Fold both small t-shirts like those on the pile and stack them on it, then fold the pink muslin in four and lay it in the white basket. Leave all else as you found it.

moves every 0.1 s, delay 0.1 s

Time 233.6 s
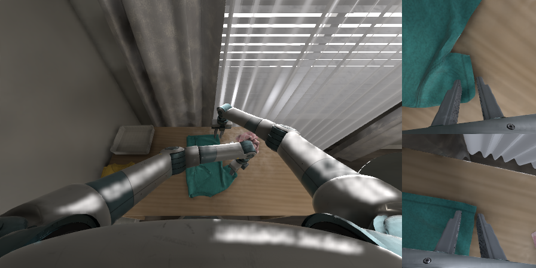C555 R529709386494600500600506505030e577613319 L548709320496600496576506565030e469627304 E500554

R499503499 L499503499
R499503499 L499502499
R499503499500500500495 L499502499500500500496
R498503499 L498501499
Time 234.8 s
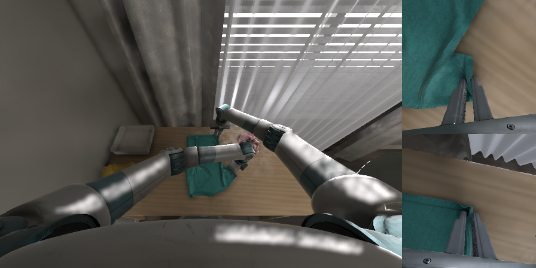C555 R527709387494600500600506505008e575614320 L547709320496600496576506564007e468628304 E500554

R496502498500500500495 L496501497500500500495
R497501498 L496502497
hold
hold
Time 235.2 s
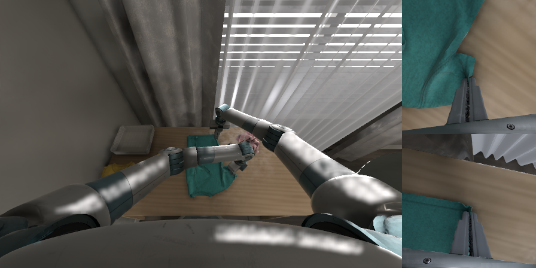C555 R526709387494600500600506505003e575614320 L547709319496600496576506564003e467629304 E500554

R499502498
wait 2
R499500498 L498499499
R499498498 L498497499
R499496498500500498500 L497492499501501499500
R499493499500500496500 L496486499502502498500
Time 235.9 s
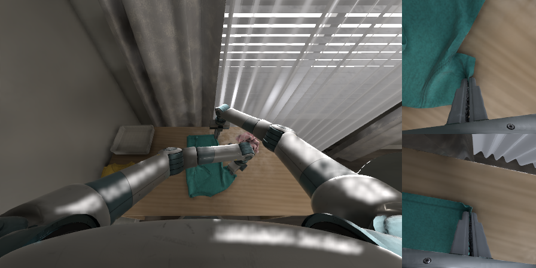C555 R526709386494600500600506505003e575614320 L546709319496600496576506564003e467629304 E500554

R497490499500500494500 L492478498503505496500
R495487499500499493500 L489472498502508495500
R493487498500500493500 L483470498501511495500
R492488498501500494500 L479472498499513495500
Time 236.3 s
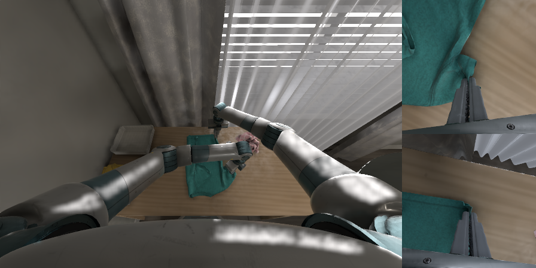C555 R525706386500600500600500506003e573612321 L544701319501600499581500559003e461628306 E500554

R491489498501500494500 L476476498498515495500
R491490499501500494500 L474479498497517495500
R490491499500500494500 L473482497497518495500
R490493498500500494500 L472484497498518494500
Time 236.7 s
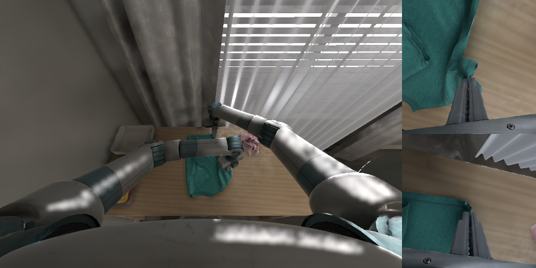C555 R522703386508600501600492505003e569610323 L535693318507600496591495541003e445626312 E500554

R489494498500500494500 L472487498499518494500
R490495498501500494500 L472490498499518494500
R490495498501500495500 L472492497499518495500
R490496498501500495500 L472494497499518495500
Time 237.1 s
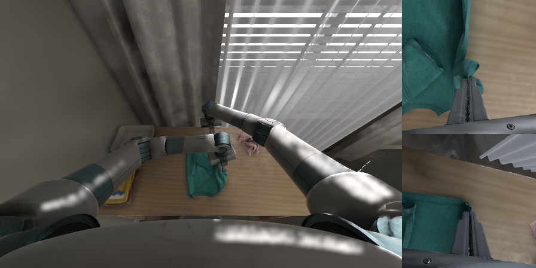C555 R519701386515599501599485505003e564609324 L526689318512599493597489523003e435624314 E500554

R490497498500500495500 L472496497500518494500
R490497498500500495500 L472498497500518494500
R490498498500500495500 L472500497501518494500
R491498498501500495500 L472501497501518494500
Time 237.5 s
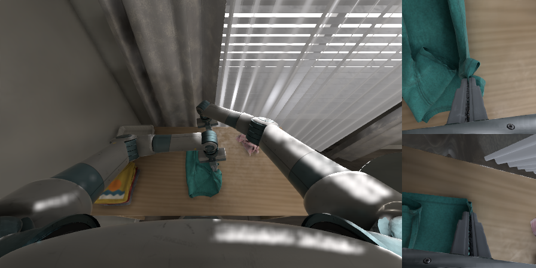C555 R515700386520598501598480505003e558608325 L517688317517598490599483501003e422621315 E500554

R491500498501500494500 L472503497501518494500
R491501498501500494500 L472505498501517493500
R490502498500499494500 L473508498500517493500
R491503498500500494500 L473512497500517492500
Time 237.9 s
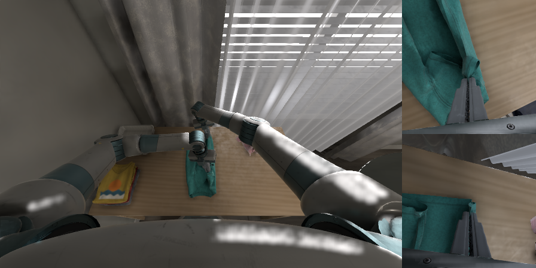C555 R512701385527596501596473505003e550608325 L507689317522597487595475480003e410619313 E500554

R491504498501500493500 L474515497501517492500
R492505498501500493500 L475519498501515491500
R492507498501500492500 L479523498501513491500
R494508498501500492500 L483526498500510491500
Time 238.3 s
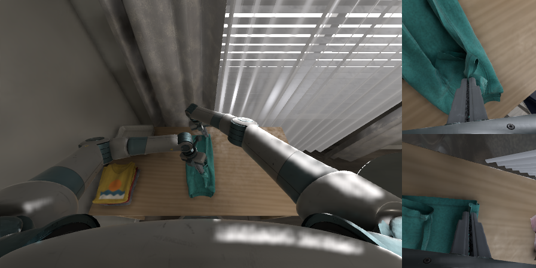C555 R509703385535594502594465505003e538607323 L498695316529594482586466462003e398618309 E500554

R497506498501500494500 L489524498499508492500
R500503497501499495500e443489482 L493520499499505494500e494503493
L498512499
Re474494491
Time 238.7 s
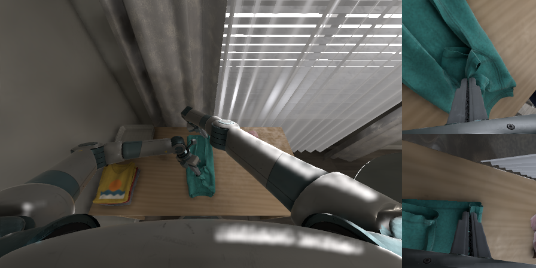C555 R508706385541591502591459505003e520605319 L494703316536591478579458455003e393620304 E500554

hold
hold
hold
hold
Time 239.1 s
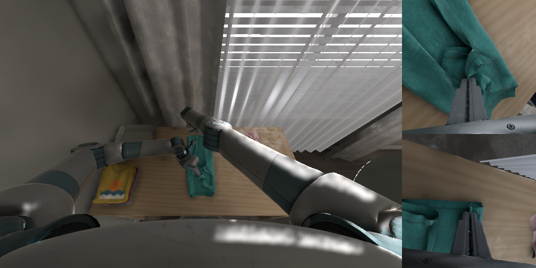C555 R508706385542591502591458505003e513603317 L494704316536591478579458455003e393620304 E500554

L501499499
L502499499
L503499499
hold
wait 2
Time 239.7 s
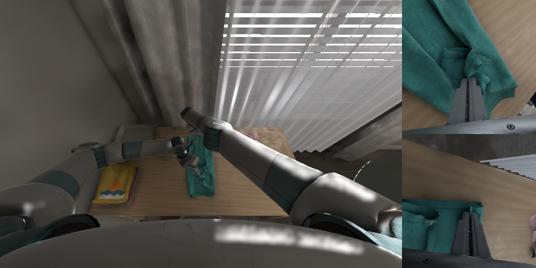C555 R508706386542591502591458505003e513603317 L495704316536591478579458455003e393620304 E500554

R502498497500499502500e519506508 L500500500499499499500
R503498497499498503500e537508512 L499500502498499497500
R504498497498496505500 L497500503497498494500
R504497497497495506500 L497500504496497493500
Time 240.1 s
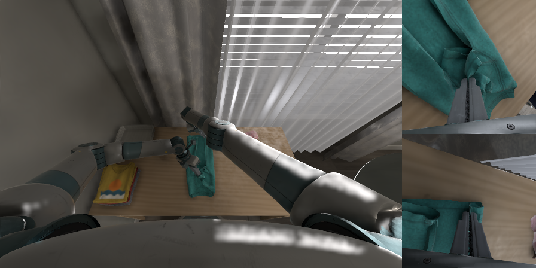C555 R508706386540591503591460507003e524606320 L495704317538590477578456456003e392620304 E500554

R503497497497495506500 L496500504496496493500
R501497498498496505515 L497500503497497494515
L497500502
R501498498
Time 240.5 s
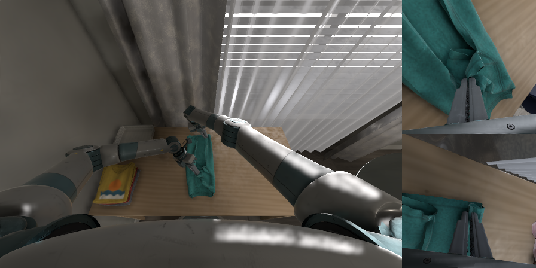C555 R508706385535594502593465513017e532607322 L493705318545586475576448461011e389620301 E500554

L501499500
L501499500
R499498498500500502500 L499498501501500501500
R495498498500500505500 L495497502501500503500
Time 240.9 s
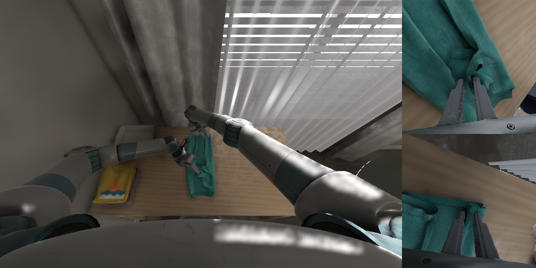C555 R508706385534594502593466514018e534607322 L493705318547585475576447462018e388620301 E500554

R491497498500500510500 L491496504502500504500
R489496498499500513500 L488495506503500506500
R487495499499500514500 L485495508504500508500
R487495499499500514500 L484495508504500509500
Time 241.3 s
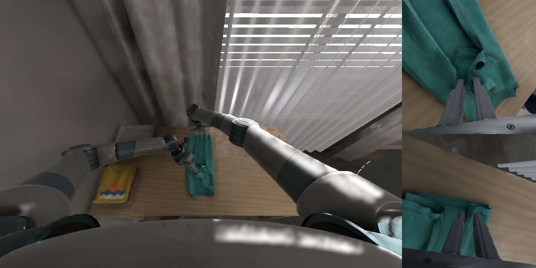C555 R505705385523597501596477514018e540608323 L489704320542588477578452460018e387619302 E500554

R489495498499500512500 L486495507503500509500
R492494498500500510500 L488495506503500508500
R498490498500497507500 L490491505503499508500
R505485498499493505506 L488486505503497508506
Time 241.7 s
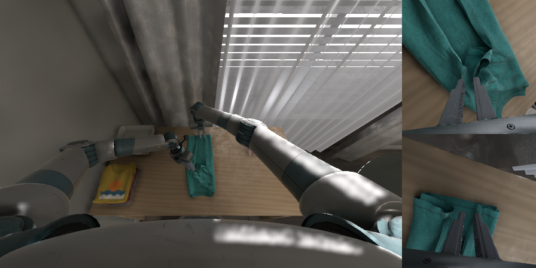C555 R501703385510600501599490514018e548609324 L484702323533592481583462459018e387616304 E500554

R517476496499488505500 L483477507503494510500
R529469494499485505500 L477471509504493513500
R537467492499483506500e561491503 L475469510504492514500
R539470490499482505504e557489501 L476471509504493512504
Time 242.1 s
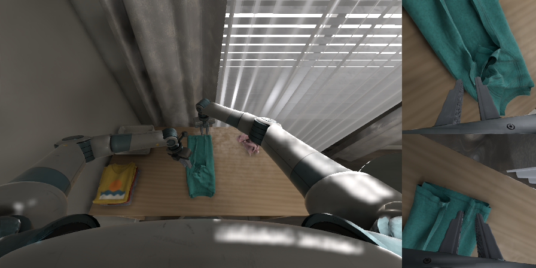C555 R509694384503600501595497531024e567608325 L476693326520597488590477464024e384609307 E500554

R534476491499481503500 L480477507503493509500
R528482491499481501500 L484482505502493507500
R525485492499480500500 L487485504502493505500
R526487491499480500500 L488487504502494504500
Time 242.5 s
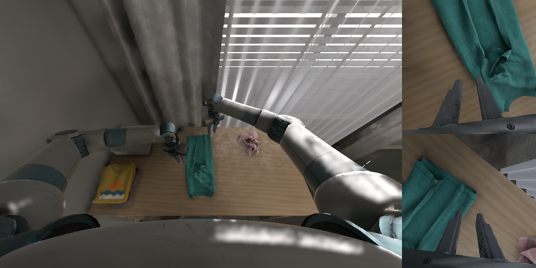C555 R519687381500600501585500552028e581604324 L470686329512599493595486472028e382605309 E500554

R529487490499480500500 L489487504502494504500e496490504
R531487488500480500506 L489487504502494504506
R533487488500480500500 L488486504502494504500
R535487486500480500500 L488487504501494504500
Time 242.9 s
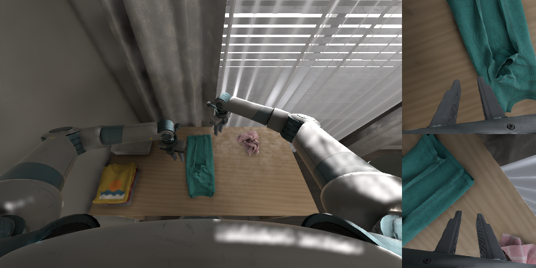C555 R528683378500600501572500569034e590602322 L466682331508600496597491477034e380603309 E500554

R536486486500480500500 L487487505501494504500
R538486485500480500500 L487486505502494504500
R539486485499480500500 L487486504502493504500
R539487484499480500500e535484488 L487486504502494504500
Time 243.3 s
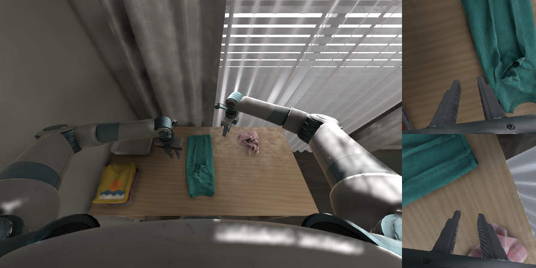C555 R540679373500600501553500585034e603599319 L462678333504600498599496484034e378600310 E500554

R534489486499483500500 L488489504501495504500
R527491489500487500500 L490491503501496503500
R516494493500492500500
hold
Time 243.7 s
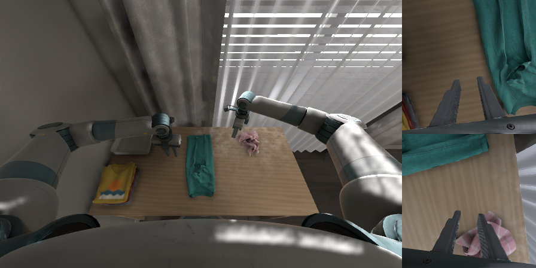C555 R551675369499600500536500593034e615594314 L458674334500600500600500491034e377597310 E500554

hold
hold
R500499499 L500499499
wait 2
R501499499 L499499499
hold
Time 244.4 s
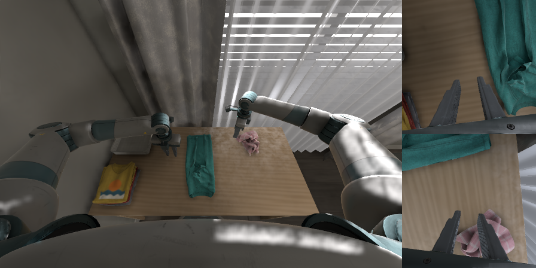C555 R553675369499600500534500594034e616593313 L457674334500600500600500491034e377597310 E500554

L499499499
hold
hold
R497499501500499500500 L501500504500503500500
R493500503500498500500 L501501511500508500500
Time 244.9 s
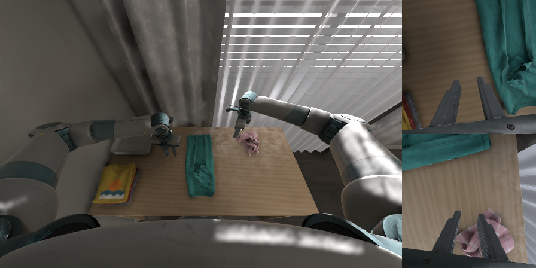C555 R553675369499600500534500594034e617593313 L457674334500600500600500491034e376597310 E500554

R488501507500496500500 L502503520500514500500
R484503510500495500500 L503505526500518500500
R482503512500494500500 L504506529501521500500
R481504511500494499500 L505506530501522500504
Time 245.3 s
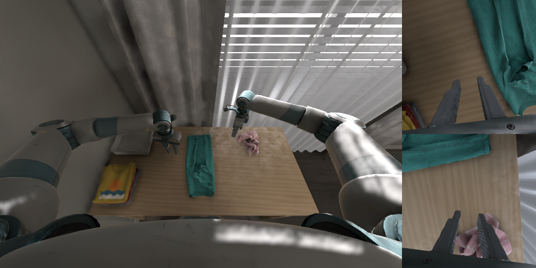C555 R550675371499600500531500595034e613593315 L458675340500600499597500477034e379596313 E500554

R482504511500494499500 L504506529501522500500
R482504510501494500500 L505506528500522500500
R482504510501494500500 L505506527500522500500
R483505510501494500500 L505506526501522500500
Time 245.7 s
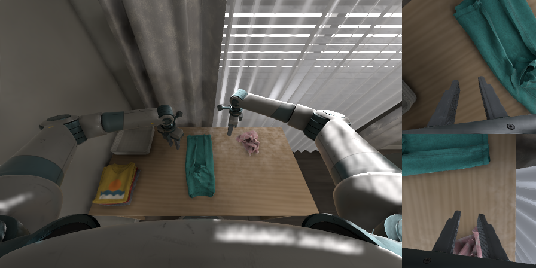C555 R543677375500600499523501597034e606594319 L460678351500600500588500452038e383594317 E500554

R483506510500494500500 L506506525501522500500
R484506510500493500500 L506507525501521500505
R484506509500494500500 L507507524500521500500
R484506508501494500503 L506507522500522500500
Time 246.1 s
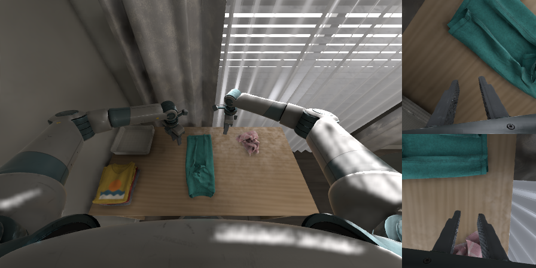C555 R537680379500600499516501599034e599595322 L462680360500600500572500431043e389593320 E500554

R484506507501494500500 L507507521500522499500
R482507507500494500500 L507508521500522499500
R479511508498494501500 L510511525499521498500
R474514510496495502500 L513515530498521497500
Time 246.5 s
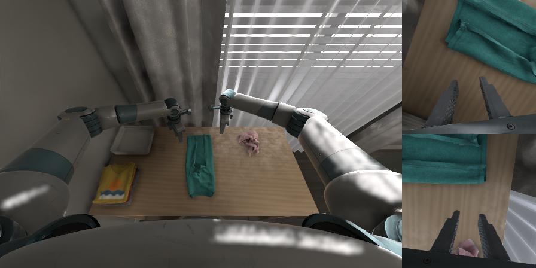C555 R532682382500600500509500600037e592596325 L464683368500600499552499414043e395593324 E500554

R471518510495495503500 L517518532497521496500
R471521510495495503500 L518520531496521495500
R472523508495495503500 L520520528496521495500
R473523506496495503500 L520520525497520495500
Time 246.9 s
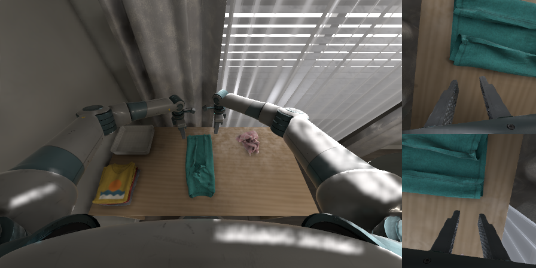C555 R522688386497600494502507600037e578599327 L469690379504600494528494404043e407595327 E500554

R478520504496496502500 L518517518498518496500
R484516502497497502500 L514513512498514497500
R491509501 L508507505
hold
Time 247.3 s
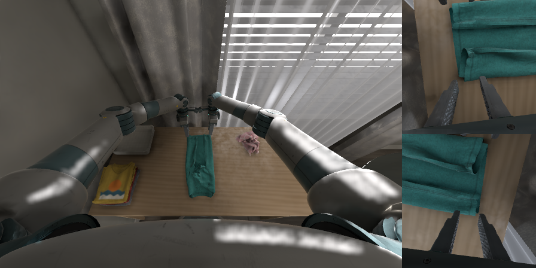C555 R514696388495599487496512599037e561602328 L476696386507599489506488401043e423598329 E500554

L501500499501501500500
hold
L500499499
hold
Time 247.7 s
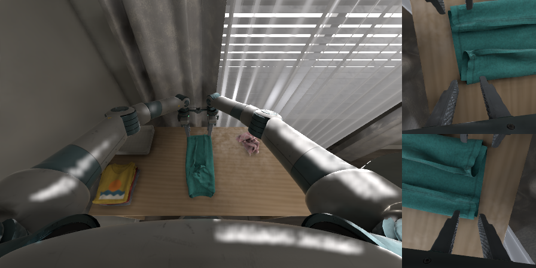C555 R513697389494599487496513599037e559602328 L477697387507599488503488401043e425598330 E500554

R500503498 L500503499
R500509498 L500509498
R500516497 L501517498
R500521498501500500500 L501521498
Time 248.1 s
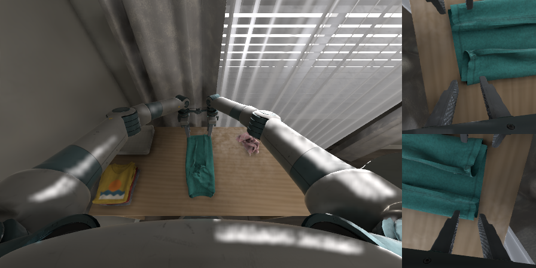C555 R513700389494599487496513599037e558602328 L477699387507599488503488401043e426599329 E500554

R500520498 L501521498
R500515498 L501517498
R501508498 L500509498
hold
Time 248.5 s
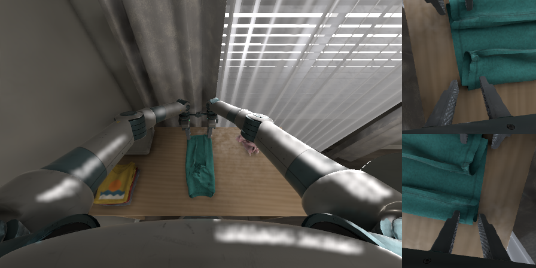C555 R513706389494599488496512599037e552605326 L477706387508599488503488401043e431603328 E500554

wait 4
R500498497
R500497497
hold
hold
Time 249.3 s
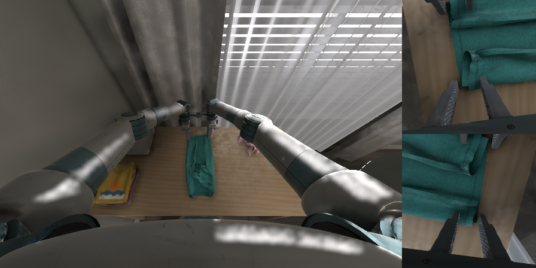C555 R513707389494599488496512599037e551605326 L477707387507599488503488401043e432603328 E500554

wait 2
R501499497 L500500498
R501501497
R501502497
R500502497 L501500498
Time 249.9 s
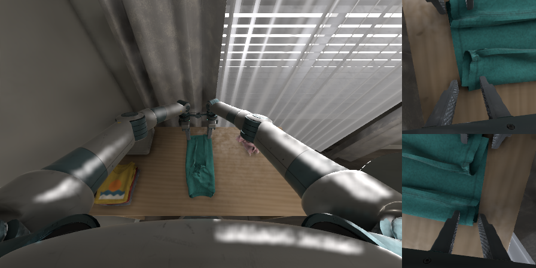C555 R513707388494599488496512599037e551606326 L477707387507599488503488401043e432604328 E500554

R500502497500500500497
R500502497 L500501498
R500501497 L500500498
R500501497501500500497 L500500498500500500496
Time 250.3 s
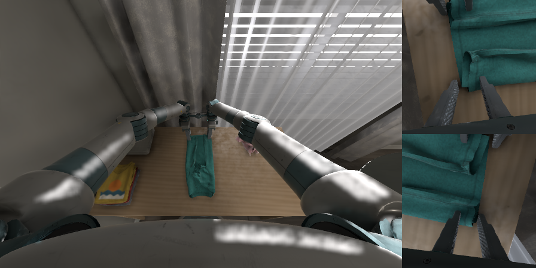C555 R513709388494599488496512599034e549606326 L477708387507599488503488401043e433604328 E500554

R500501496 L500499497
R501502495500500500497 L500500496500500500494
R501502494 L500500495
R501501493499500500497 L500500495500500500494
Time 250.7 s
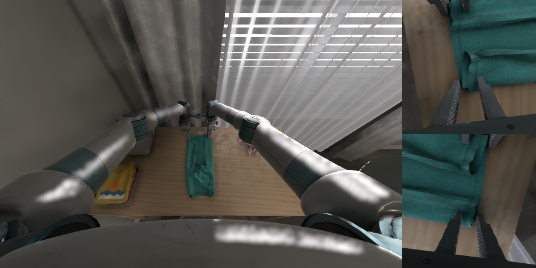C555 R513709389494599488496511599028e549606326 L477709386507599488503488401034e433604328 E500554

R501500492 L500500496
R501500492499500500495 L500500496500500500497
R501500491 L501500495
R501500493500500500496 L500500495500500500495
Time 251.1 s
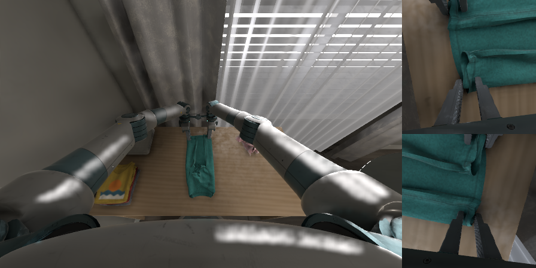C555 R513709387495599488496511599022e552607325 L477709385507599488503488401025e431605327 E500554

R501500493 L500500494
R501500494500500500496 L500500495500500500495
R501501494 L500500495
R501501494499500500496 L500500495500500500496
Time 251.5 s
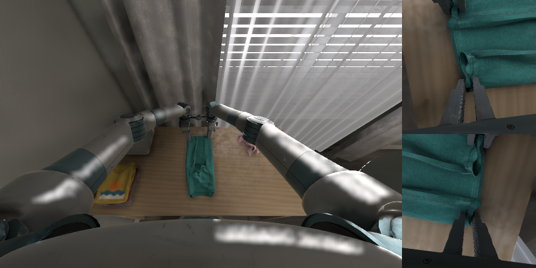C555 R513709386495599489496511599015e554608325 L477709384508599488503488401015e430605327 E500554

L500501495
R501500495500500500497 L500501495500500500496
R501501495 L500500495
R501501495 L500501495
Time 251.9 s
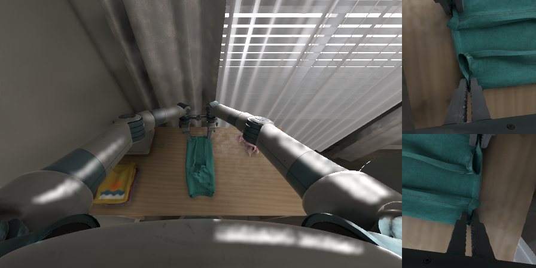C555 R513709386495599488496512599009e554608325 L477709383508599488503488401007e429605327 E500554

R501501495 L500501496500500501495
hold
hold
R501502497
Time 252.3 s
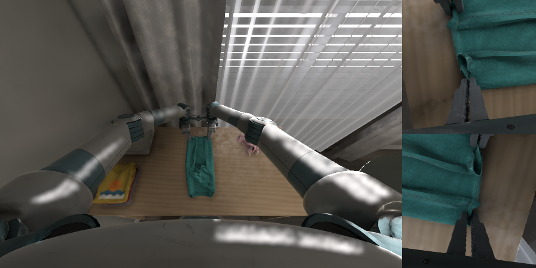C555 R513709385495599488496511599009e556608325 L477709382507599488503488401004e428605327 E500554

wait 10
L499502498
hold
hold
L499501498
R501503497
hold
R501502497
L499502498
hold
hold
hold
hold
L499501498
hold
hold
L499502498
hold
R501501497
R501502497
L499501498
hold
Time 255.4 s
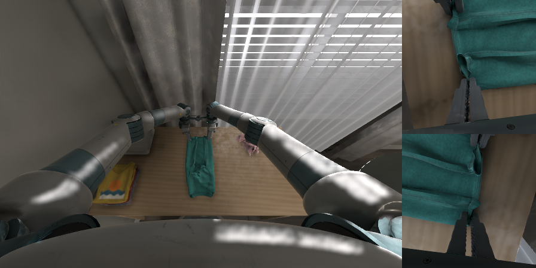C555 R513709385495599488496512599009e556608325 L477709382507599488503488401004e428605327 E500554

hold
L499502498
hold
hold
hold
hold
L499501498
hold
hold
L499502499
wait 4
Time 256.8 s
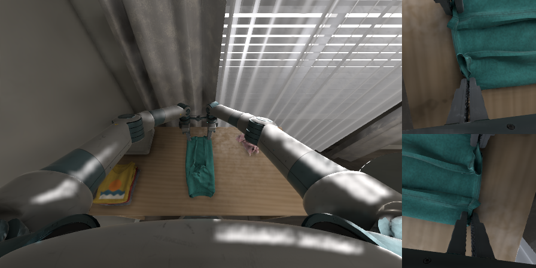C555 R513709385494599488496511599009e556608325 L477709383507599488503488401004e429605327 E500554

hold
R501503497
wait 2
R501501497 L499500498
hold
R501500497 L499499498
R501498497 L500497498
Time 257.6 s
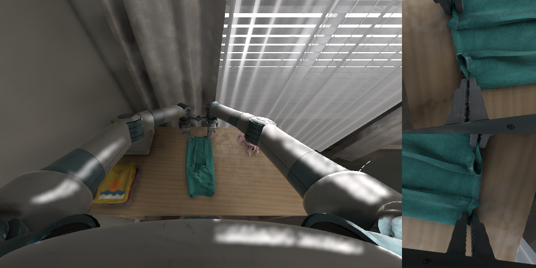C555 R513709385495599488496512599009e556608325 L477709382507599488503488401004e428605327 E500554

R501492497 L500491498501501500500
R501485496502500500500 L500484498502500500500
R501474495503500501500 L499474496504500500500
R501466492504500501495 L500467492505500500500
